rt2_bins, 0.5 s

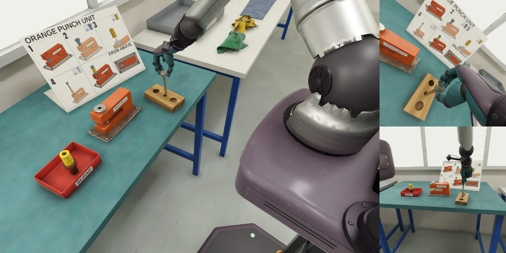R 630 -184 145, 0 0 -100, 100 5 0, 19, tips 16 29 124, 24 65 126, 5 62 125, -10 43 56, -22 42 51. Camera 68 396 683, 41 -55 -72, -79 -62 2

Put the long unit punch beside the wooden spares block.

0 130 128 122 132 127 126 244 128 128 128 128 127 128 128 128 128 128 128 128 128 128 128
